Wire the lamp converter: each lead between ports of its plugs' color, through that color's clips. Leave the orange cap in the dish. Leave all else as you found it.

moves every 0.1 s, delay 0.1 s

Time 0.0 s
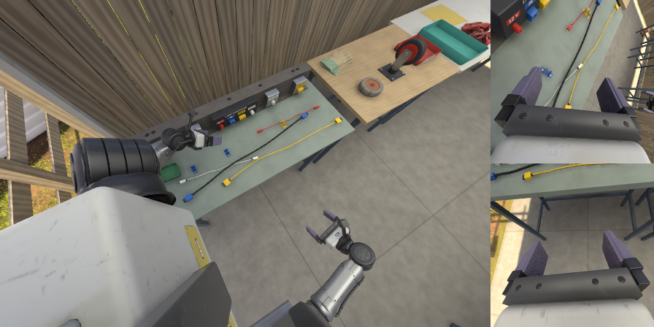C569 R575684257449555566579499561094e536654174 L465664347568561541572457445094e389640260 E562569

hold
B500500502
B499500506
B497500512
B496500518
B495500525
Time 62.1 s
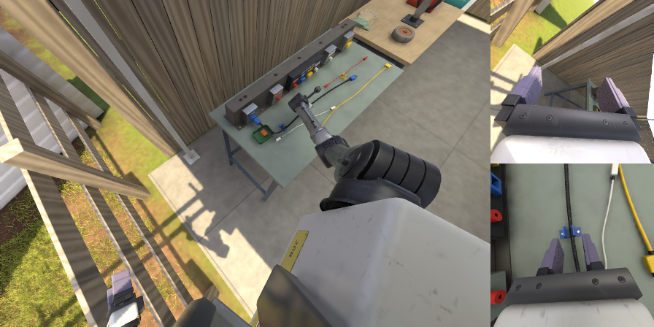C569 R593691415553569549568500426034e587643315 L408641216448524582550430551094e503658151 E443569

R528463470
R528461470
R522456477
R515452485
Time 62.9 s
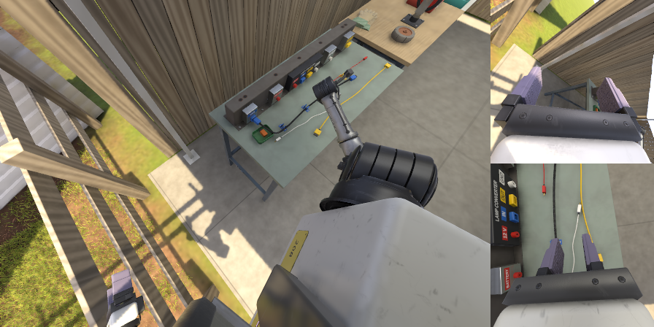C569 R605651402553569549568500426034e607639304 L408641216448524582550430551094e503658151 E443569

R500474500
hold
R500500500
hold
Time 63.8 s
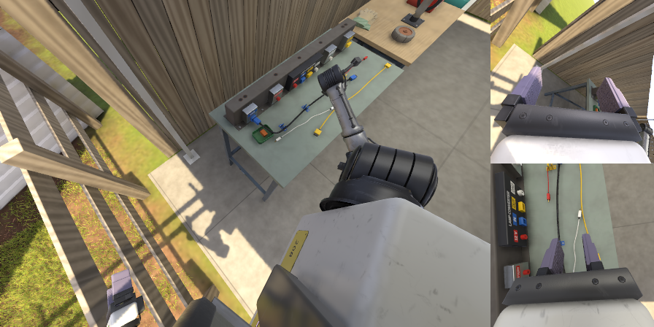C569 R605646401553569548568499426034e608637305 L408640216448524582550430551094e503658151 E443569

B494477507
B492469509
B489462511
B487456513
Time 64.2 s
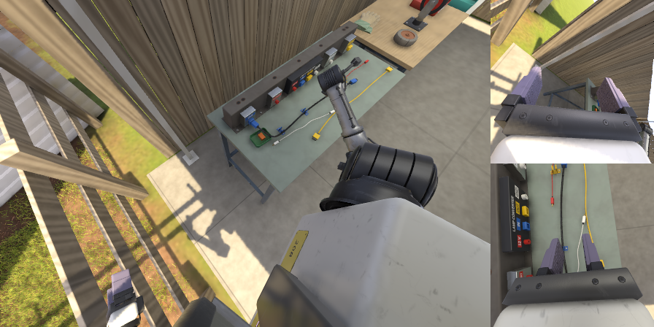C569 R605646401553569548568499426034e608637306 L408640216448524582550430551094e503658151 E443569

B486450515
B484445516
B481441517
B478436519
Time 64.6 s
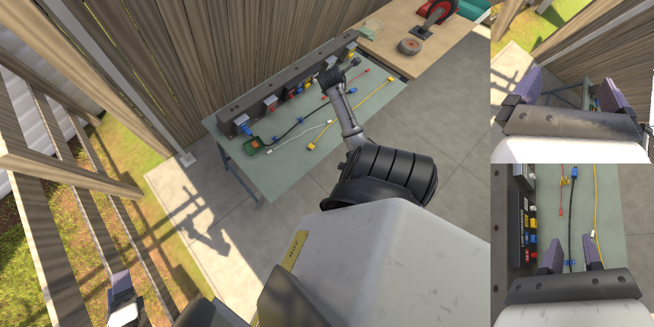C569 R605646401554569548568499426034e606637303 L408640216448524582550430551094e500658149 E443569

B477433520
B476431520
B474431520
B472430521
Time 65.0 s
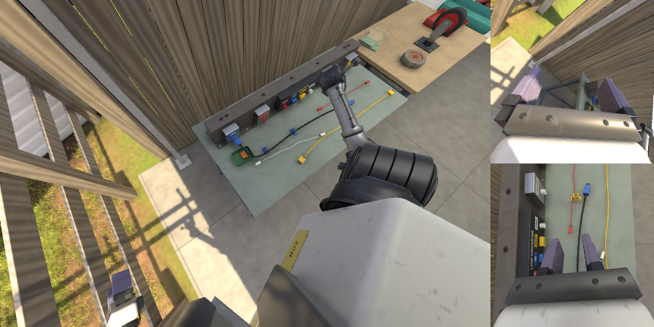C569 R605646402554569548568499426034e605637303 L408640216448524582550430551094e500658149 E443569

B472431521
B471432521
B471436520
B472439519
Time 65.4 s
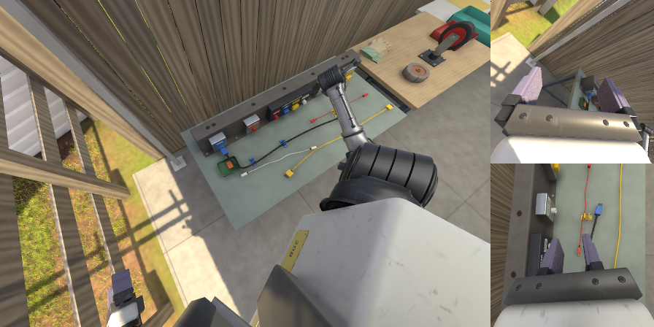C569 R605646402554569548568499426034e608637306 L408641216448524582550430551094e503658151 E443569

B473443518
B473448516
B475453515
B478458513
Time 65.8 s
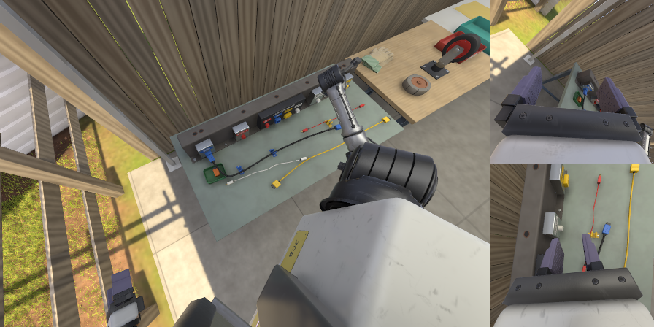C569 R605646401554569548568499426034e608637306 L408641216448524582550430552094e503658151 E443569

B481465511
B484472509
B488478507
B492485505
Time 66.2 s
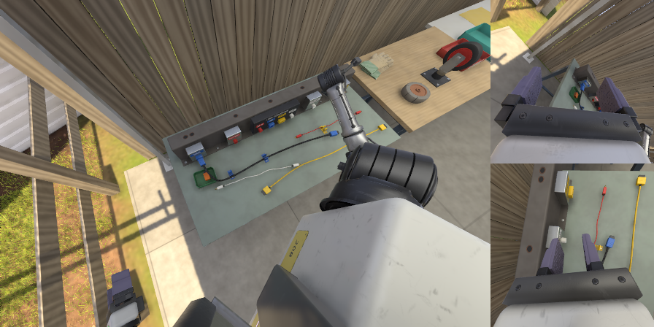C569 R605646401554569548568499426034e607637305 L408641216448524582550430551094e502658150 E443569

B496493503
hold
hold
hold
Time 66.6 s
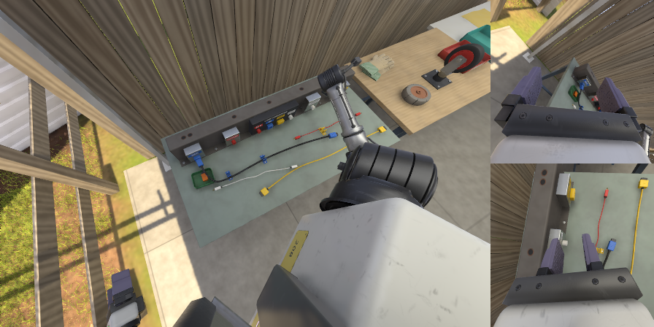C569 R605646401553569548568499426034e608637306 L408640216448524582550430551094e504658151 E443569

hold
hold
hold
hold
R499500500501500500500
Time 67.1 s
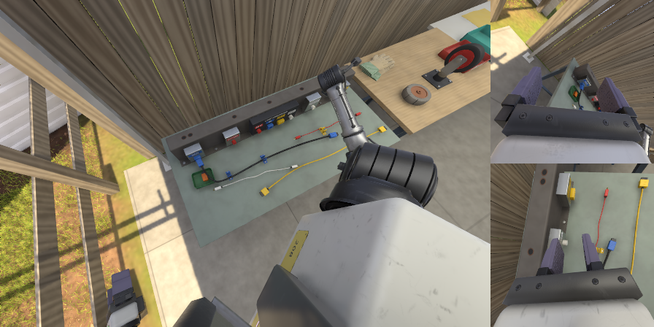C569 R605646401553569548568499426034e608637306 L408640216448524582550430551094e503658151 E443569

R495499501503500499500
R489499502506500498500
R484498504510499498500e499502498
R478497504513499498500e500502497
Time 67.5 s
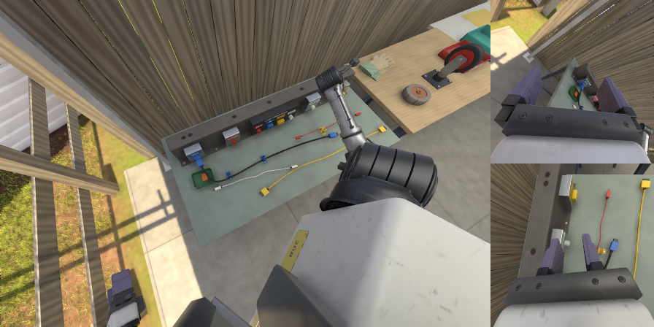C569 R602646402555565553568503426034e607638305 L408640216448524582550430551094e503658151 E443569

R471495504516497497500e498503497
R462494503519495498500e496505495
R453494500522493500500e496505494
R445492497525490503500e496506493
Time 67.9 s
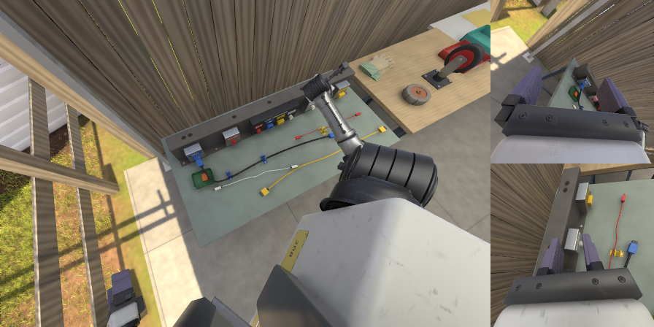C569 R589644404553549569572518433034e606640303 L408640216448524582550430551094e503658151 E443569

R436490492527487506500e495506492
R427489485528483509500e495507492
R417486476527478513500e495507492
R408481467527472516500e494506494
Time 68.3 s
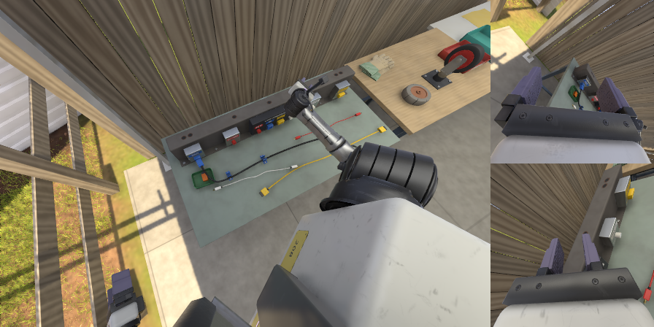C569 R561639399533521592579546460034e603643300 L408641216448524582550430551094e503658151 E443569

R398473458526466518500e493504499
R391466450524459518500e492501508
R386457440523451516500e491497520
R387452431523446510500e490491532
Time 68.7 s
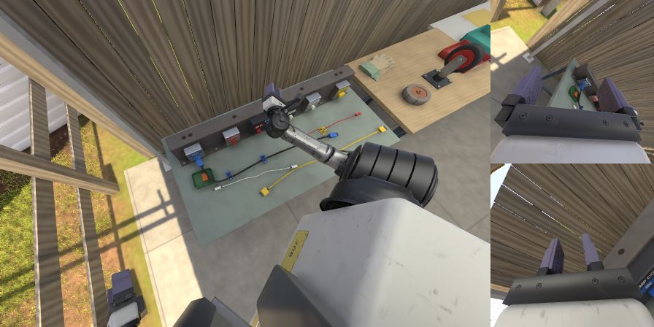C569 R518628381482488598569570521034e600644303 L408641216448524582550430552094e503658151 E443569

R398454424523445502500e489484542
R414464420523447494500e490477549
R432478419524450488500e491471551
R450493423524454483500e492466550
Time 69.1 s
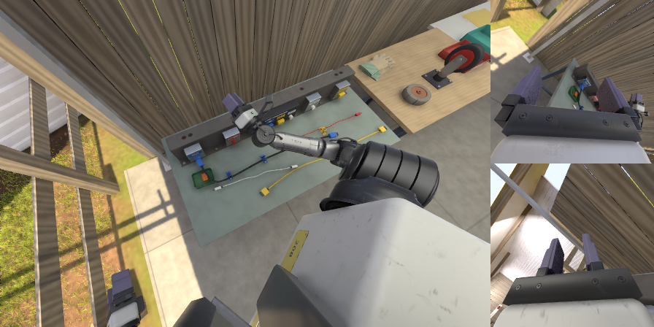C569 R478611350422464551528554580034e595636321 L408640216448524582550430551094e503658151 E443569

R467507430524458479500e494461546
R483519439524463476500e496459542
R497529449523467474500e497459537
R508536461522472473500e498459533
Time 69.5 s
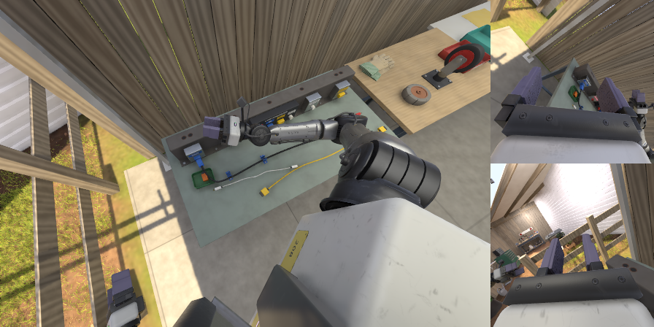C569 R466615322402485490487522597034e593621338 L408641216448524582550430551094e503658151 E443569

R516539474520477473500e500460527
R523539485519481474500e501461522
R527537494518484475500e502464518
R529534502516488477500e503467515
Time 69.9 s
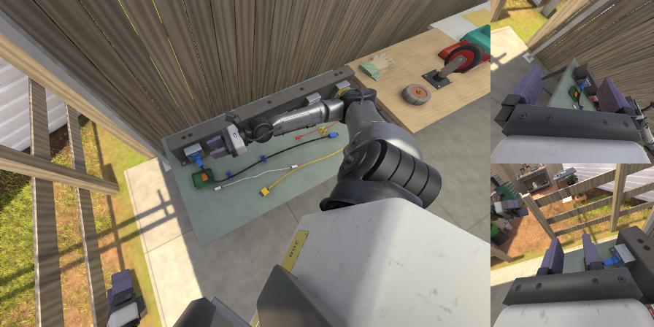C569 R475633311414533460459504591034e593605347 L408641216448524582550430551094e503658151 E443569

R528529507514491480500e503472511
R526524509512494482500e504476508
R523518509510496485500e503481505
R518513508508497489500e503485504
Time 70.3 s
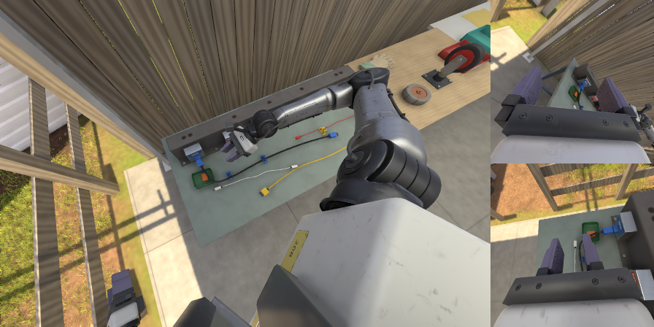C569 R485643314429558460452501588034e595595351 L408641216448524582550430551094e503658151 E443569

R513509506505498493500
R507505504503499496500
hold
hold
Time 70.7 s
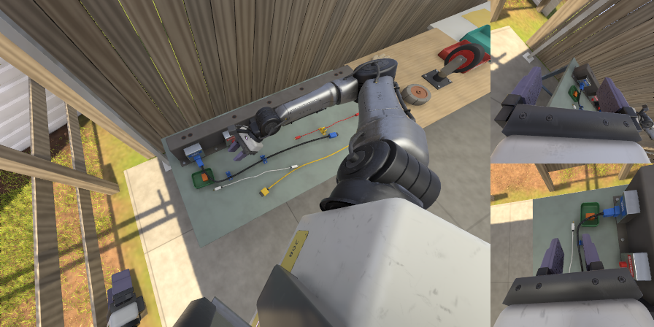C569 R490646316435567463450500587034e596592351 L408641216448524582550430551094e503658151 E443569

hold
hold
R500516500500500500503
R500533500
R500546499
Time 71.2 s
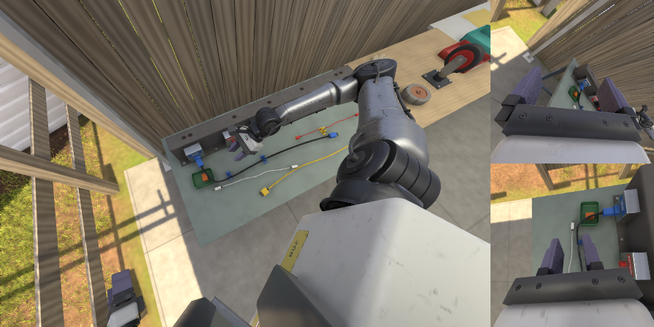C569 R489652316436567463450500586034e595596350 L408641216448524582550430551094e503658151 E443569

R500550499
R500553500
R500555500
R500555500
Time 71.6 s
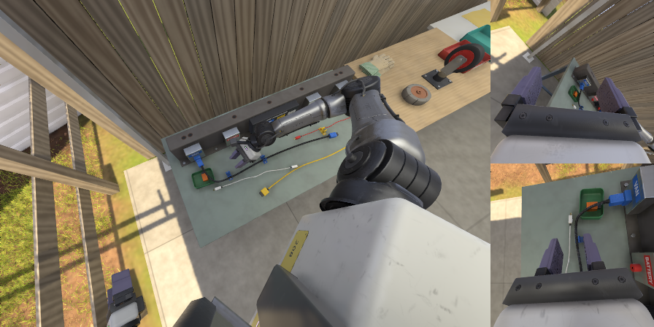C569 R489674316436567463450500586037e592609346 L408641216448524582550430551094e503658151 E443569

R500551500
R501542501
R501533501
R501522501500500499500
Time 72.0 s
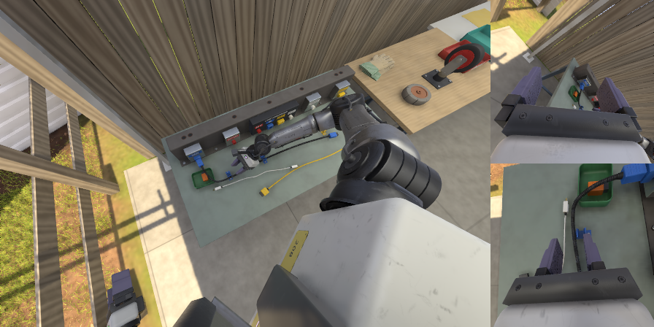C569 R490692316435567463450500586037e589619341 L408641216448524582550430551094e503658151 E443569

R500513500
hold
hold
R500500500
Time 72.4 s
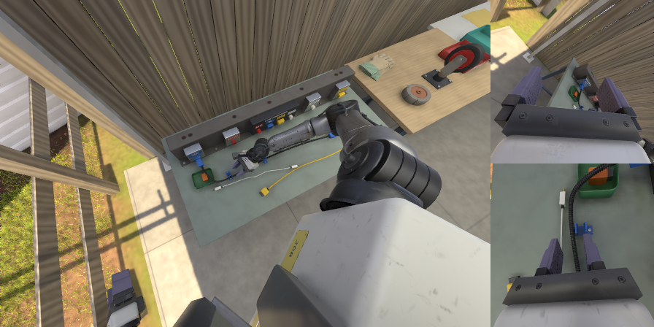C569 R490695316436567463450500586037e588621340 L408641216448524582550430551094e503658151 E443569

hold
R499501500
R498506498500499500500
R496511496
R495515495500498500500
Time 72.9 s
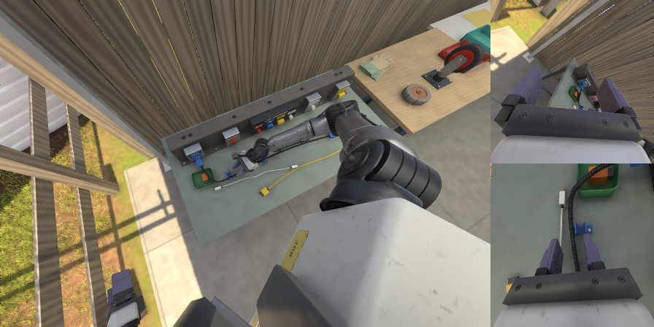C569 R489698315436567462449500586037e587623339 L408641216448524582550430551094e503658151 E443569

R495516497
R497514498
R499512499
hold
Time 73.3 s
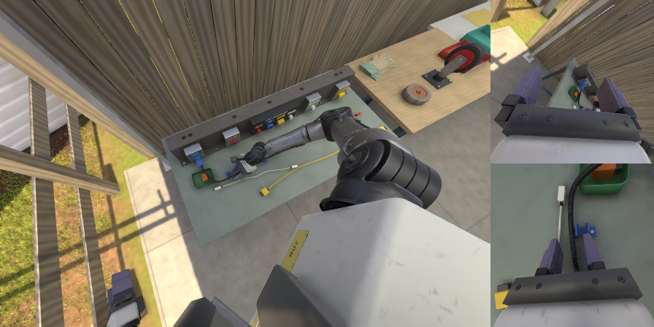C569 R487704314437567461448500585037e584627336 L408641216448524582550430551094e503658151 E443569

R500502500
hold
R499500500500500500463
hold
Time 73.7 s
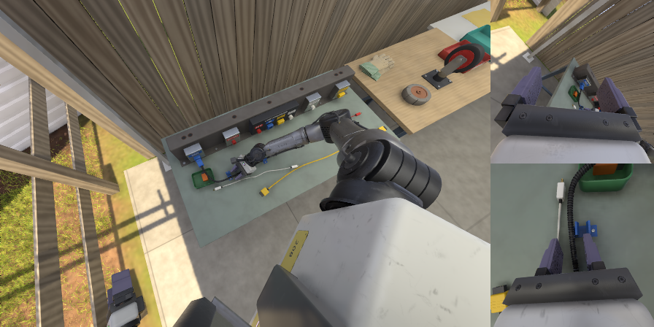C569 R487704314437567461448500585037e584627336 L408641216448524582550430551094e503658151 E443569

R500500500
hold
hold
hold
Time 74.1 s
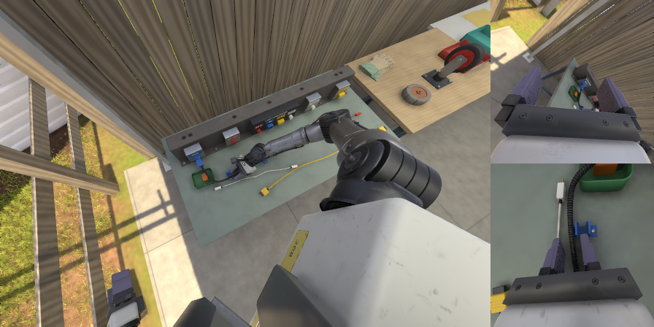C569 R487704314437567461448500585020e584627336 L408641216448524582550430551094e503658151 E443569

hold
hold
hold
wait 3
R500495500
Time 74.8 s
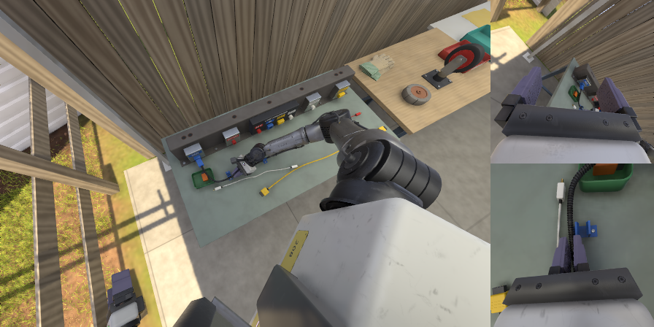C569 R487704314437567461448500585009e584627336 L408641216448524582550430551094e503658151 E443569

R500490501
R499489505500501501500
R498491508499503501500
R497494510499503501500
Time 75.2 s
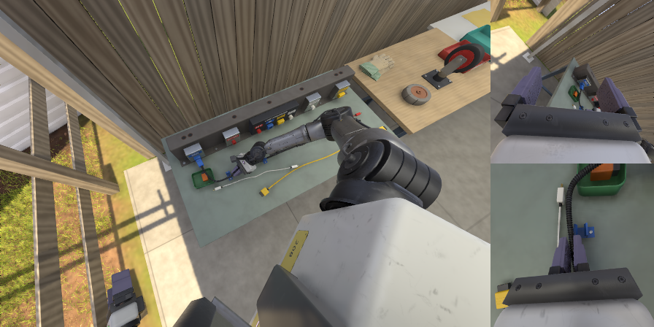C569 R487700316435566462450500587009e585625338 L408641216448524582550430551094e503658151 E443569

R497497510500503501500
R497499508500503501500
R499501504
hold
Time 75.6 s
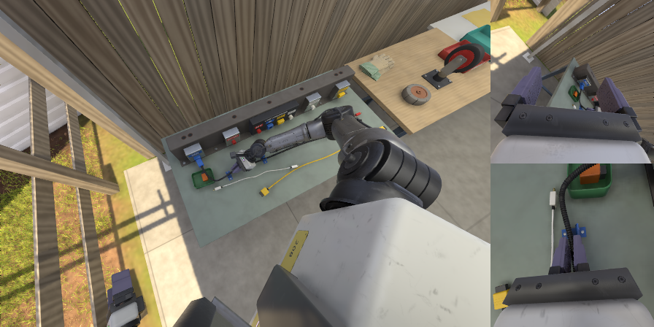C569 R486700319434566464452500588009e585625338 L408641216448524582550430551094e503658151 E443569

hold
hold
hold
R500500500500505500500
R501500501500509500500
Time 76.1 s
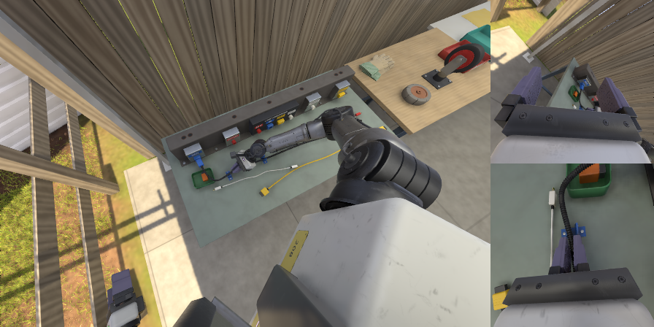C569 R486700319432566467456500590009e585625338 L408641216448524582550430551094e503658151 E443569

R502501500501511500500
R501503500501511499500
R500508500502508496500
R499512500502505492500e499513489
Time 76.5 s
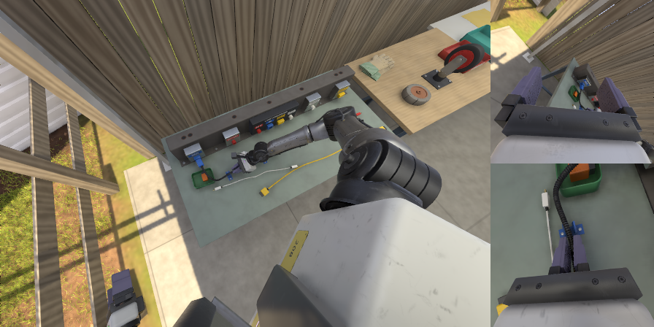C569 R487702319431568476467500594009e587626336 L408641216448524582550430551094e503658151 E443569

R499514501503502490500e495513491
R498513502503501491500e493511492
R499510500502501494500
hold
